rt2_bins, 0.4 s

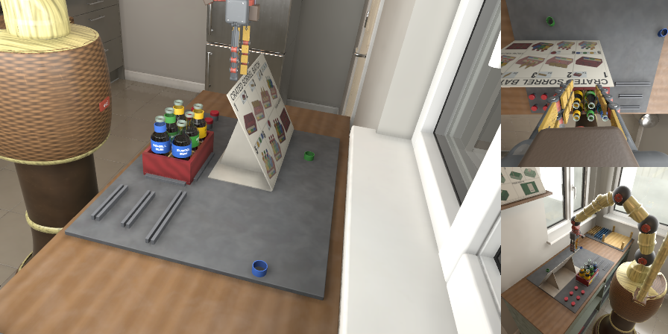R 604 -44 321, 3 0 -100, -6 -100 0, 48. Base. Camera 747 -1034 649, -7 84 -53, 99 14 9

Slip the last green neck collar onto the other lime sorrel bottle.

0 187 155 88 128 124 132 162 128 128 128
